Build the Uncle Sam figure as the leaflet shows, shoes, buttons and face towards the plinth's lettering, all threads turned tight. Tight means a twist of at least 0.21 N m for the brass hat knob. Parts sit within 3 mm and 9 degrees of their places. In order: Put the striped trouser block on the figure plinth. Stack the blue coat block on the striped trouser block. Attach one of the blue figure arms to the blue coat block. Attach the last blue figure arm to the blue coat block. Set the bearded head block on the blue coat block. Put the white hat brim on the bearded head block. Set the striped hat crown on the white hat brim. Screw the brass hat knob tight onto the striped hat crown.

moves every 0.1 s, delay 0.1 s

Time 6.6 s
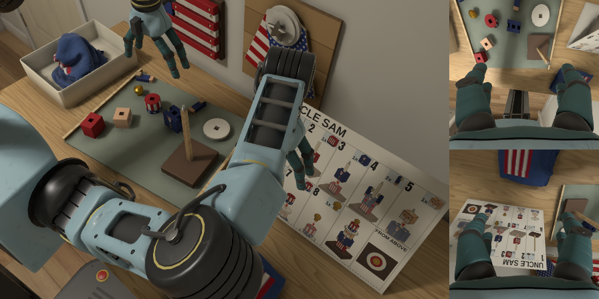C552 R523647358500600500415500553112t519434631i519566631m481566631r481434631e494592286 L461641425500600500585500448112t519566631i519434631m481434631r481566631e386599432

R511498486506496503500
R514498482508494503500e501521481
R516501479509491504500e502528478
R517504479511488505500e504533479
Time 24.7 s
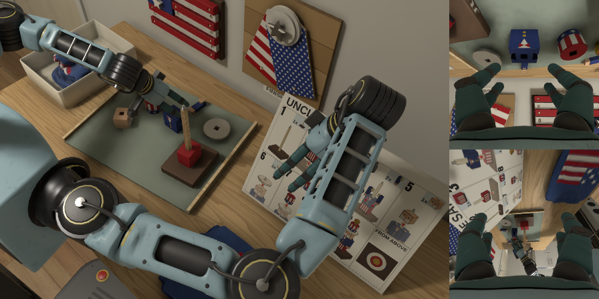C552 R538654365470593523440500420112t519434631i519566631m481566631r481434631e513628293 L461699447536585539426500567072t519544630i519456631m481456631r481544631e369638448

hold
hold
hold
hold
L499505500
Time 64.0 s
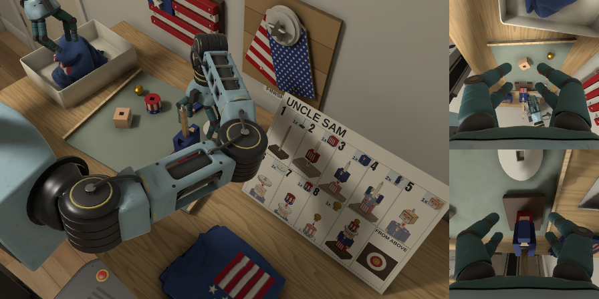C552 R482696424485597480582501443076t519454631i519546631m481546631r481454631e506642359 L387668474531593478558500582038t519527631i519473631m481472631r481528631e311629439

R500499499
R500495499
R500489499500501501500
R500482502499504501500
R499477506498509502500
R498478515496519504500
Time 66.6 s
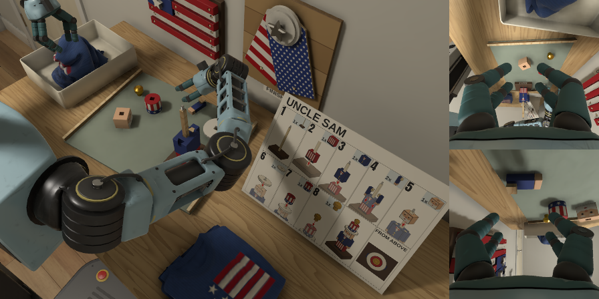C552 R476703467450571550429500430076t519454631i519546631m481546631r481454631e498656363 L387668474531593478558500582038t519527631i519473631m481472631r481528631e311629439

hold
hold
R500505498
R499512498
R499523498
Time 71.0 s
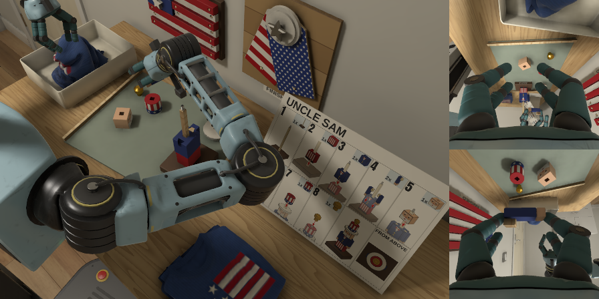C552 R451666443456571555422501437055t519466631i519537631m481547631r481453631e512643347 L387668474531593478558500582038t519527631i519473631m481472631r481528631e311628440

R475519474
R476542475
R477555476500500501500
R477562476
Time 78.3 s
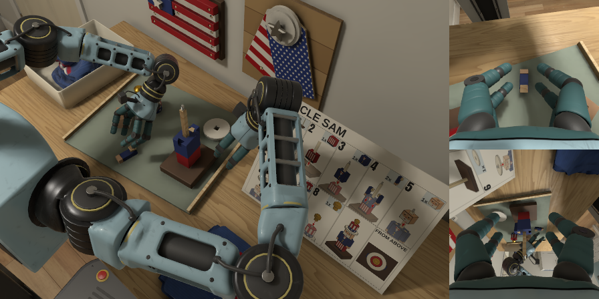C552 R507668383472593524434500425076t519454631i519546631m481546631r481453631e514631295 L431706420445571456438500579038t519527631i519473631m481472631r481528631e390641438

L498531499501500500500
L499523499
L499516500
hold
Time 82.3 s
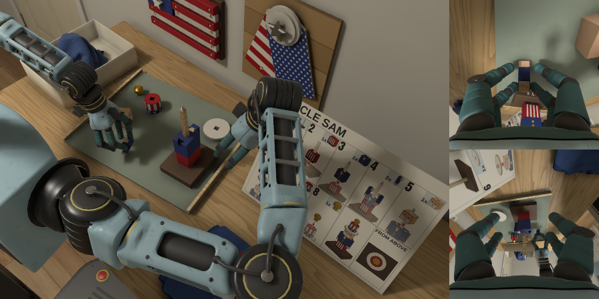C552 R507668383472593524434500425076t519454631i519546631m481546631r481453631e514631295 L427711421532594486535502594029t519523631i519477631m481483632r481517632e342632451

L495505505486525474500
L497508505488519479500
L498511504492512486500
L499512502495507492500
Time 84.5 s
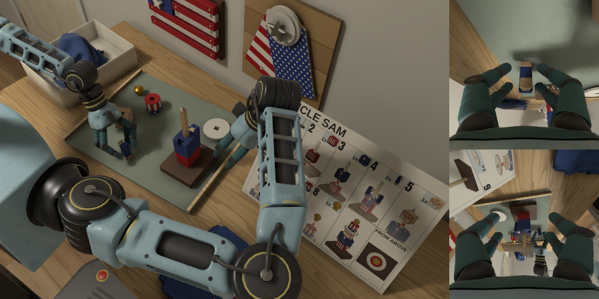C552 R507668383472593524434500425076t519454631i519546631m481546631r481453631e514630295 L428715419529591471567502574038t519527631i519473631m481473631r481528631e345632451

L513498490538500539500
L513499488537501539500
L513499487535501537500
L511498488529501531500
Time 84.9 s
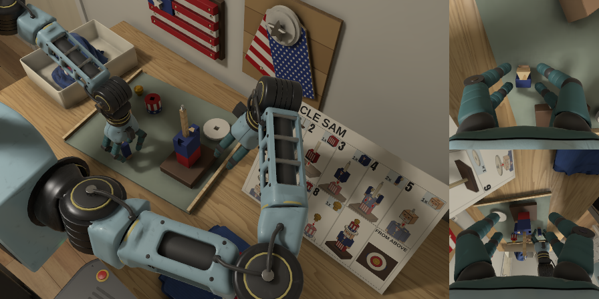C552 R507668383472593524434500425076t519454631i519546631m481546631r481453631e514630295 L431715417488599509566501575038t519527631i519473631m481473631r481527631e379624445

L508498489523501524500
L504498492514500515500
L501499495
L499499498503500503500
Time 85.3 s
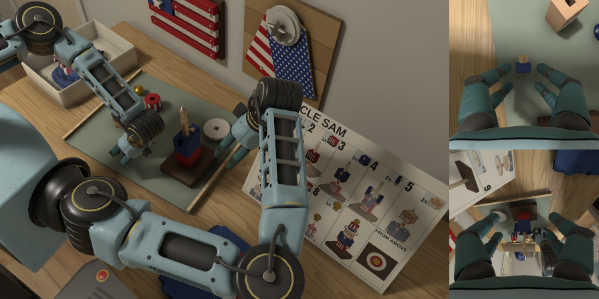C552 R507668383472593524434500425076t519454631i519546631m481546631r481453631e514630295 L434715415461585535567500575038t519527631i519473631m481473631r481527631e400627430

hold
hold
L499500499
hold
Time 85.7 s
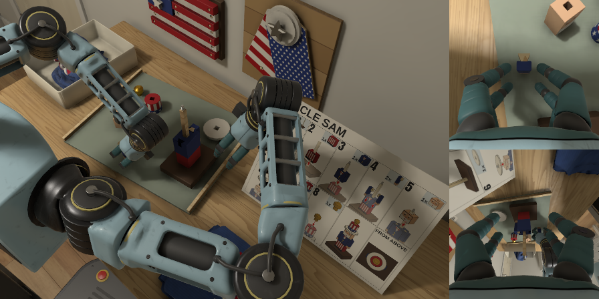C552 R507668383472593524434500425076t519454631i519546631m481546631r481453631e514630295 L434714415458583537567500575038t519527631i519473631m481473631r481527631e401628428

hold
hold
Lt500488500i500510500m500499500r500501500
hold
Li500510500
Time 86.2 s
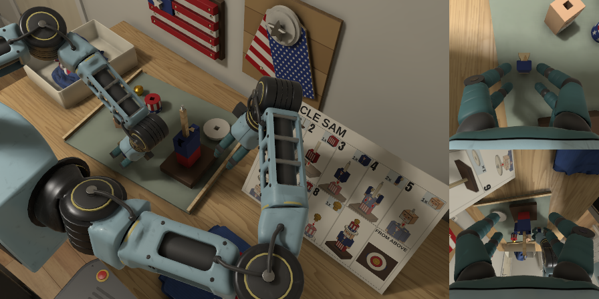C552 R507668383472593524434500425076t519454631i519546631m481546631r481453631e514630295 L434714415458583537567500575035t519525631i519474631m481472631r481527631e402628428

Li500506500r500501500
Li500507500
Lt500497499i500509499
Lt500495499i500512498
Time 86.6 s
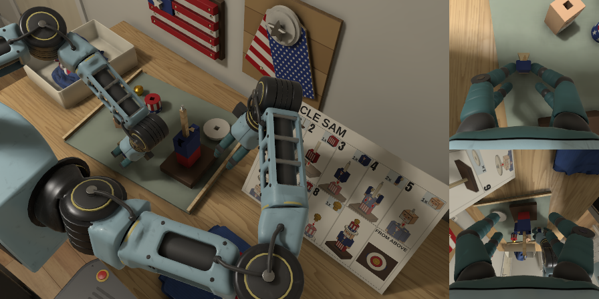C552 R507668383472593524434500425076t519454631i519546631m481546631r481453631e514630295 L434714415458583537567500575019t519517631i519481632m481472631r481528631e402628428

Lt500494498i500513496
Lt500492498i500514495
Lt500490497i500513495
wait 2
L499496499
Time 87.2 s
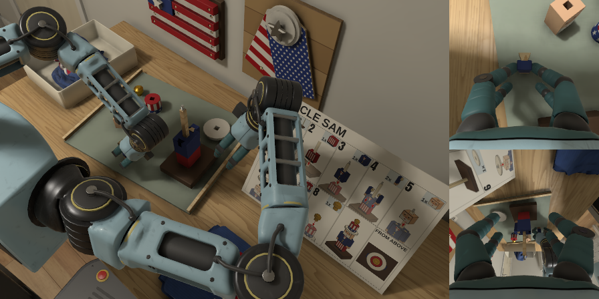C552 R507668383472593524434500425076t519454631i519546631m481546631r481453631e514630295 L434714415458583537567500575017t519517632i519484632m481472631r481528631e402628428

L500492499500502500500
L504485496500507500500
L509480493500515499500
L516476488500525499500
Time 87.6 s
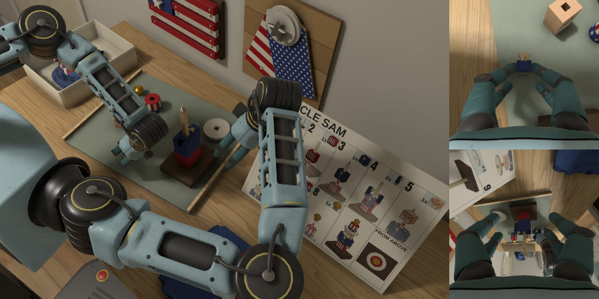C552 R507668383472593524434500425076t519454631i519546631m481546631r481453631e514630295 L434713414459583538568500573017t519516632i519483632m481472631r481528631e402626428

L522474483500535500500
L527474480500542500500
L530474478500547500500
L531474477500549500500
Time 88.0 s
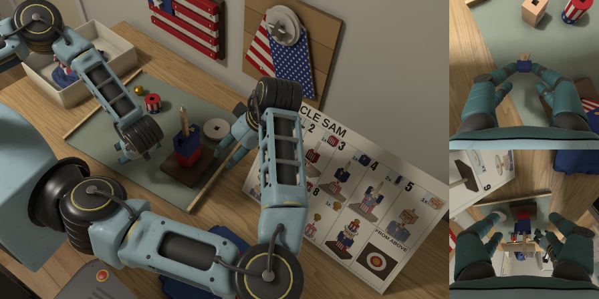C552 R507668383472593524434500425076t519454631i519546631m481546631r481453631e514630295 L441705410474583549588500548017t519516632i519483632m481472631r481528631e404621424

L532474477500550500500
L532474478500550500500
L532475479500549499500
L529477482500545499500
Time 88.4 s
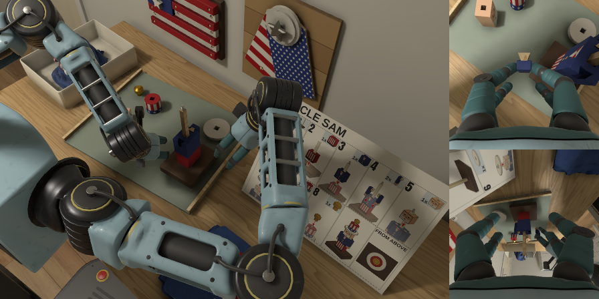C552 R507668383472593524434500425076t519454631i519546631m481546631r481453631e514630295 L452697403502583555600500496017t519516632i519483632m481472631r481528631e404614421

L527481486500540499500
L521487492501530499500
L516493497501521499500
L510497501
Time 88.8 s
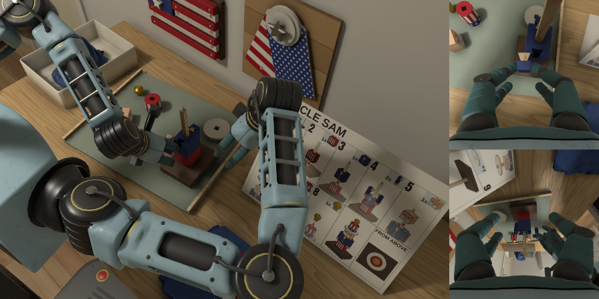C552 R507668383472593524434500425076t519454631i519546631m481546631r481453631e514630295 L462691398526583549588500453017t519516632i519483632m481472631r481528631e402609422

L506500503500505500500
hold
hold
hold
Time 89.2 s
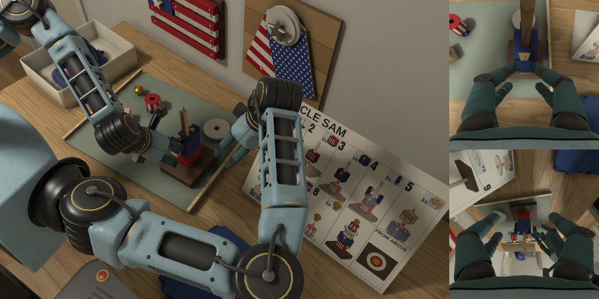C552 R507668383472593524434500425076t519454631i519546631m481546631r481453631e514630295 L465690399531583546583500444017t519516632i519483632m481472631r481528631e401609422

hold
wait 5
L500500501
L501501501
L502502502501500500500
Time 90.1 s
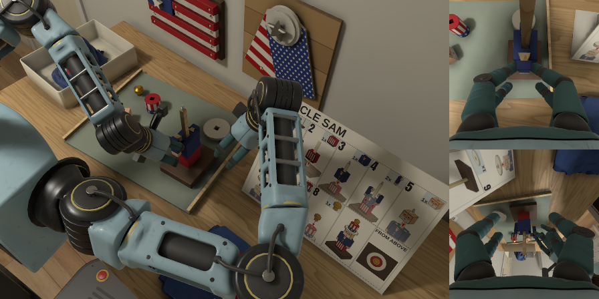C552 R507668383472593524434500425076t519454631i519546631m481546631r481453631e514630295 L465691399531583546583500445017t519516632i519483632m481472631r481528631e401609422

L502503502
L501505502
L500506501
L499508501
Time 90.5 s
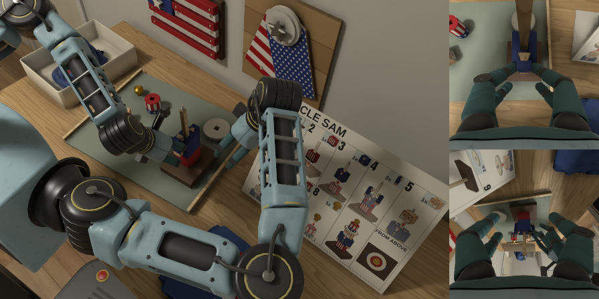C552 R507668383472593524434500425076t519454631i519546631m481546631r481453631e514630295 L466692400531583547583501444017t519516632i519483632m481472631r481528631e402609422

L499509500
L499510500e503510501
L499510500501500500500e503513502
L499509500e502516504
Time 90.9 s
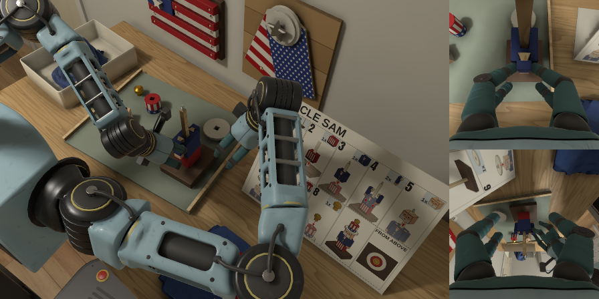C552 R507668383472593524434500425076t519454631i519546631m481546631r481453631e514630295 L466695400531583547583501445017t519516632i519483632m481472631r481528631e403611422

L498508500e501515505
hold
hold
hold
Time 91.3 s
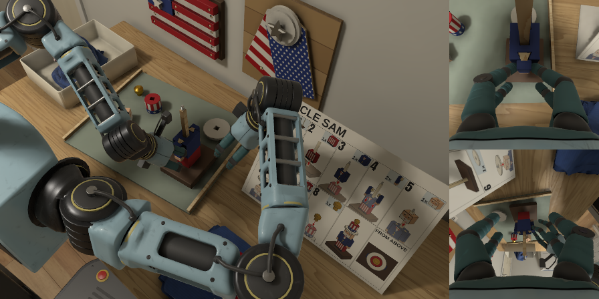C552 R507668383472593524434500425076t519454631i519546631m481546631r481453631e514630295 L466697400531582548583501444017t519516632i519483632m481472631r481528631e403615423

L499500500
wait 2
Lt500499500i500501499
Lt500501500i500501500
Lt500502500i500498500m500498500r500502500
Lt500504500i500496500m500495500r500505500
Lt500514499i500485499m500489500r500511500
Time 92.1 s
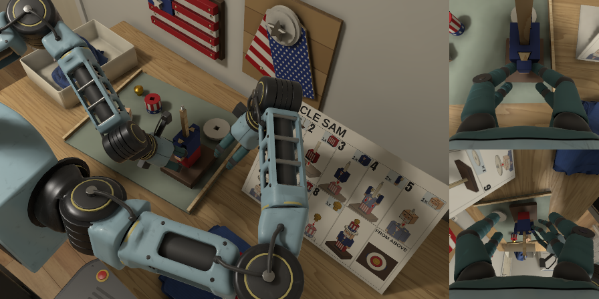C552 R507668383472593524434500425076t519454631i519546631m481546631r481453631e514630295 L466697400531582548583501445021t519518632i519481632m481471631r481529631e403616423

Lt500523499i500476498m500481500r500519500
Lt500519499i500481499m500487500r500513500
Lt500510500i500489499m500495500r500505500
Lm500503500r500497500
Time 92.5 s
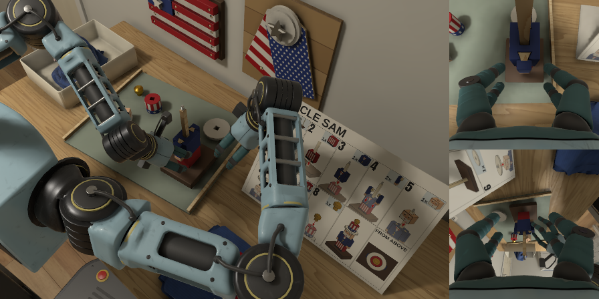C552 R507668383472593524434500425076t519454631i519546631m481546631r481453631e514630295 L466697400531582548583501445062t519539631i519461631m481456631r481544631e403616423

hold
hold
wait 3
L499497500
L499492500
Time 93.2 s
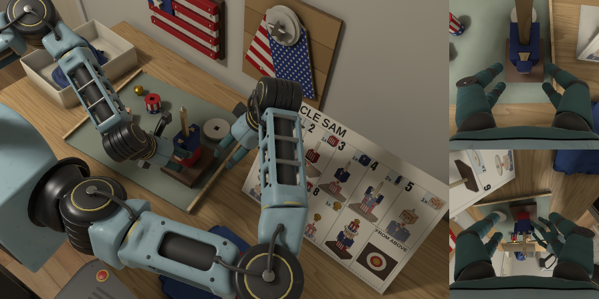C552 R507668383472593524434500425076t519454631i519546631m481546631r481453631e514630295 L466697400531582548583501445065t519540632i519459631m481459631r481540631e403616423

L497484502499501501500
L494474505497503502500
L487469513493508505500
L479468523489513509500
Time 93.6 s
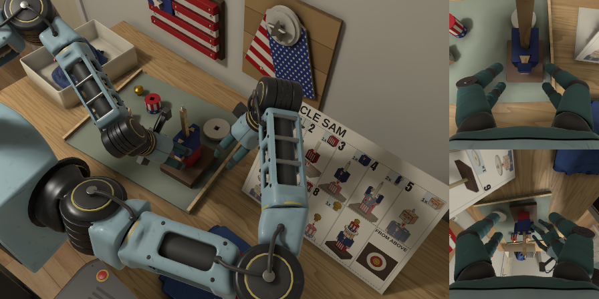C552 R507668383472593524434500425076t519454631i519546631m481546631r481453631e514630295 L466694401530583547583502444065t519540632i519459631m481459631r481540631e402614425

L470475534484519514500
L464486543481524518500
L460498548479527522500
L457509551479529525500
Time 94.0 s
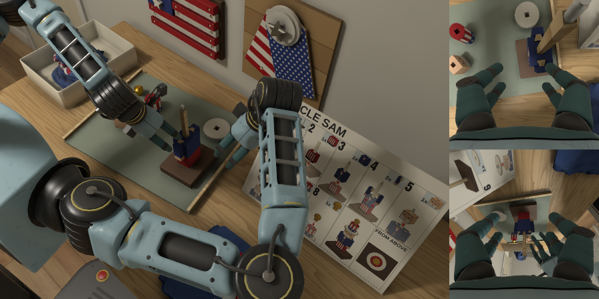C552 R507668383472593524434500425076t519454631i519546631m481546631r481453631e514630295 L458686409526592529571502430065t519540632i519459631m481459631r481540631e387610437

L456516552480530527500
L456520552482530529500
L456522552484530531500
L456522551487530532500
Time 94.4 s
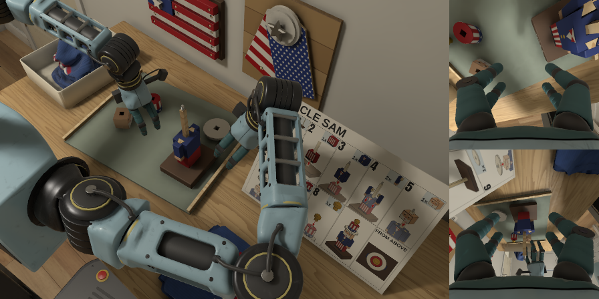C552 R507668383472593524434500425076t519454631i519546631m481546631r481453631e514630295 L445689425503600504545502411065t519540632i519459631m481459631r481540631e372617446

L456522550490530533500
L457522547493529533500
L462521542496525530500
L469519534498521524500
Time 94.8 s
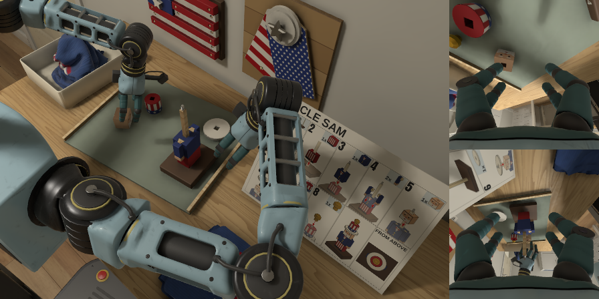C552 R507668383472593524434500425076t519454631i519546631m481546631r481453631e514630295 L431696441469595496514500401065t519540632i519459631m481459631r481540631e374623447

L477516524500515517500
L486512515501509510500
L492508507501505506500
hold
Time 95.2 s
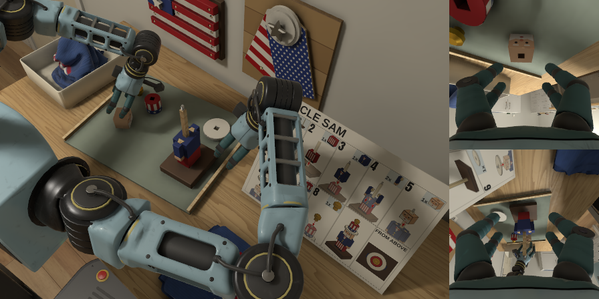C552 R507668383472593524434500425076t519454631i519546631m481546631r481453631e514630295 L423702450449586501495499400065t519540632i519459631m481459631r481540631e379627445

L498502501501501501500
hold
hold
hold
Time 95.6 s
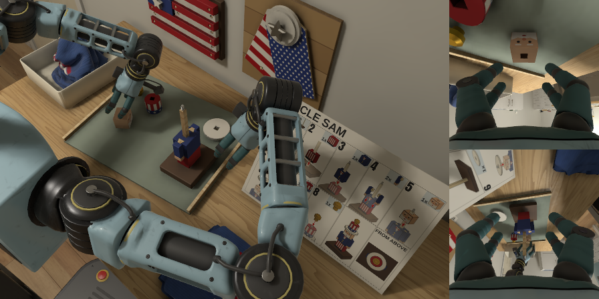C552 R507668383472593524434500425076t519454631i519546631m481546631r481453631e514630295 L422703451447585503494500400065t519540632i519459631m481459631r481540631e380628445

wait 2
L499505499
L500512499
L500523499
L501531499
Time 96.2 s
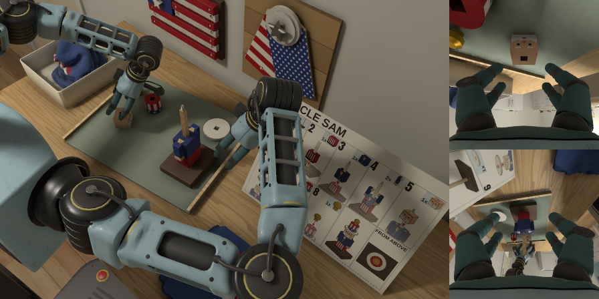C552 R507668383472593524434500425076t519454631i519546631m481546631r481453631e514630295 L422705451447585503494500400065t519540632i519459631m481459631r481540631e380629444

L500533499
L500531500
L499523500
L499516500
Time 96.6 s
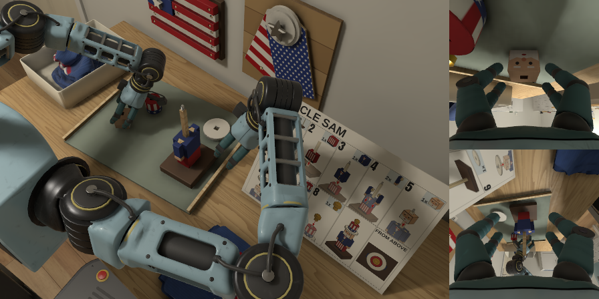C552 R507668383472593524434500425076t519454631i519546631m481546631r481453631e514630295 L423715451447585503494500400065t519540632i519459631m481459631r481540631e383634443

hold
hold
hold
hold
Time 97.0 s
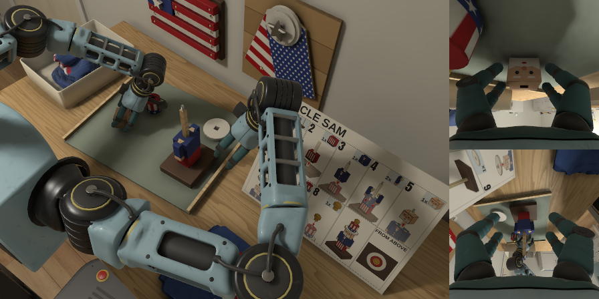C552 R507668383472593524434500425076t519454631i519546631m481546631r481453631e514630295 L423718451447585503494500400065t519540632i519459631m481459631r481540631e383637442

Lt500495500i500506500m500505500r500495500
Lt500489500i500512500m500511500r500489500
Lt500489500i500512500m500511500r500489500
Lt500489500i500511500m500512500r500488500
Lt500492498i500512498m500512498r500488498
Lt500482494i500528491m500527491r500474491
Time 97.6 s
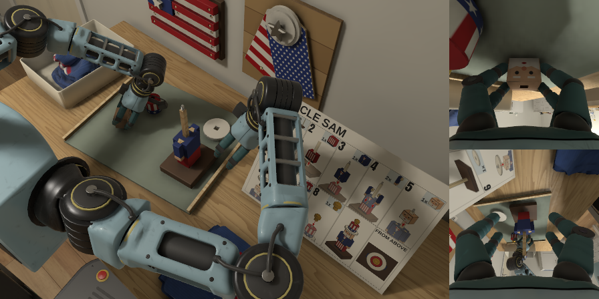C552 R507668383472593524434500425076t519454631i519546631m481546631r481453631e514630295 L423718451447585503494500400045t519530632i519469631m481469632r481531632e383637442

Lt500472489i500542480m500541481r500460481
Lt500472489i500543479m500542480r500459480
Li500543478m500542479
L499495499i500543479
L500490498500499500500
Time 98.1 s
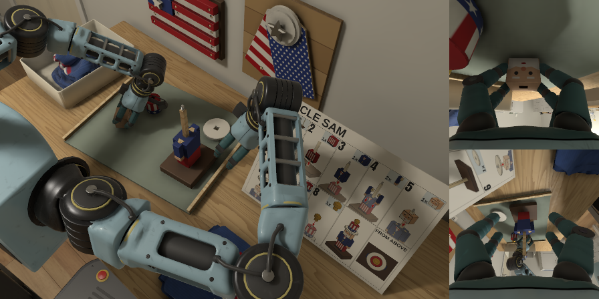C552 R507668383472593524434500425076t519454631i519546631m481546631r481453631e514630295 L423718451447585503494500400041t519528630i519470631m481471631r481528631e383637442

L503480496500493500500m500541480
L508471493500485500500
L516462488500474500500
L523456483500463500500
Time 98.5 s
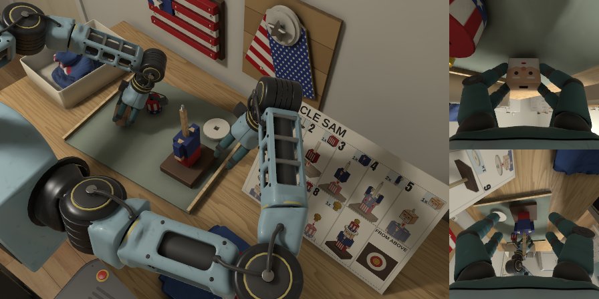C552 R507668383472593524434500425076t519454631i519546631m481546631r481453631e514630295 L424713450447585500499500400041t519528630i519471631m481471631r481528631e383635443

L528451479500455500500
Re501501501 L531450476499450500500e510487494
L532449475499448500500
L532449475499447500500
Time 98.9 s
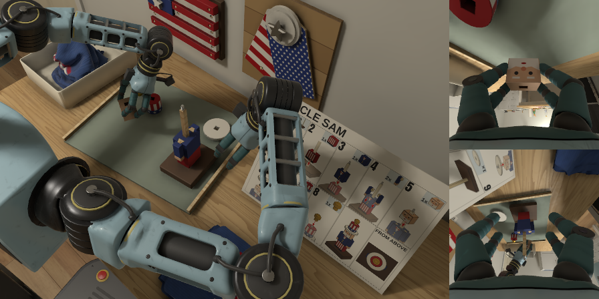C552 R507668383472593524434500425076t519454631i519546631m481546631r481453631e514630295 L432699444452585478542500409041t519528630i519471631m481471631r481528631e386631441

L532449474499447500500
L532448474499446500500
L532448474499446500500
L532448474499446500500
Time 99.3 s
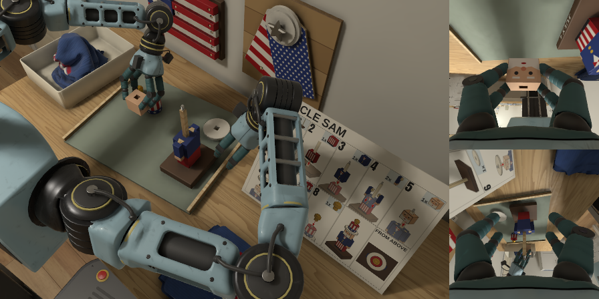C552 R507668383472593524434500425076t519454631i519546631m481546631r481453631e514630295 L442685436469585458580500440041t519528630i519471631m481471631r481528631e385626442

L532448473499446500500
L531448472499446500500e478470505
L531449472499446500500e478467502
L531450471499446499500e480463498
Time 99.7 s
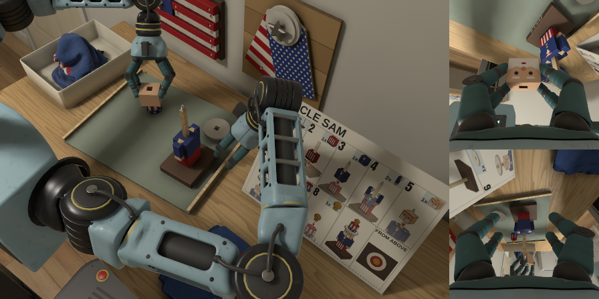C552 R507668383472593524434500425076t519454631i519546631m481546631r481453631e514630295 L455667427501585448600500501041t519528630i519471631m481471631r481528631e378618444

L531459471499446499500e484463494
L531471471499448499500e489463490
L527488475499453499500
L523502479499461498500
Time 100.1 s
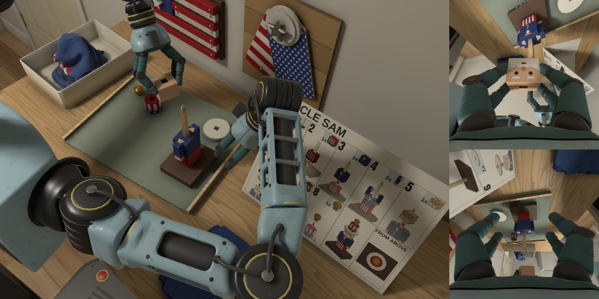C552 R507668383472593524434500425076t519454631i519546631m481546631r481453631e514630295 L464655419526585455587500550041t519528630i519471631m481471631r481528631e373606443

L515510485499472498500
L509512491500483499500
hold
hold
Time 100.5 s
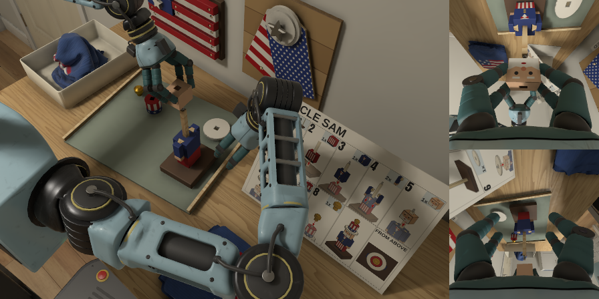C552 R507668383472593524434500425076t519454631i519546631m481546631r481453631e514630295 L472655413543585469558500581041t519528630i519471631m481471631r481528631e373599439

hold
hold
L498500499
hold
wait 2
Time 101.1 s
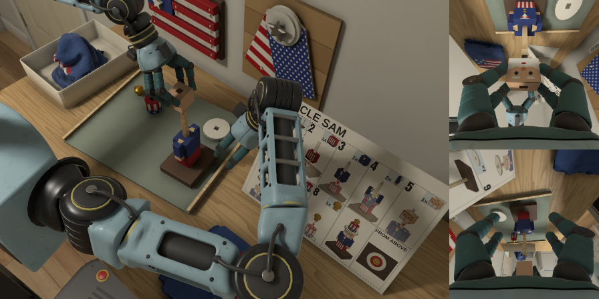C552 R507668383472593524434500425076t519454631i519546631m481546631r481453631e514630295 L473656413544585470556500583041t519528630i519471631m481471631r481528631e373599439

hold
L499501500
L499503500
L500506500499500500500
L500509500
L500512500
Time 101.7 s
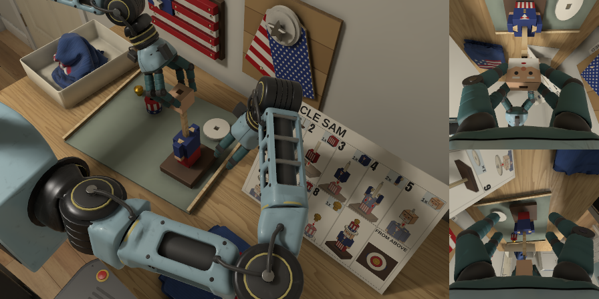C552 R507668383472593524434500425076t519454631i519546631m481546631r481453631e514630295 L473658413544585470556500583041t519528630i519471631m481471631r481528631e374599439

L500514500
L499517500
L498521500
L498530499
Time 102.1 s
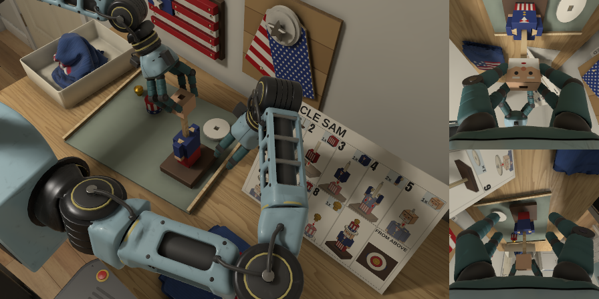C552 R507668383472593524434500425076t519454631i519546631m481546631r481453631e514630295 L474662413544585470556501583041t519528630i519471631m481471631r481528631e375601440

L498538499t500474491
L499544499
L498546500
L498541500
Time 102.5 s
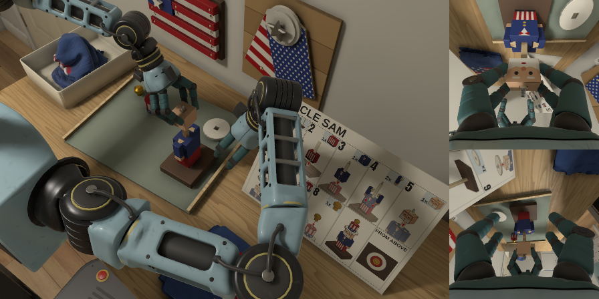C552 R507668383472593524434500425076t519454631i519546631m481546631r481453631e514630295 L474674413544585469556501583041t519528630i519471631m481471631r481528631e376606441

L498533500
L499522499
L498513499
L498506499
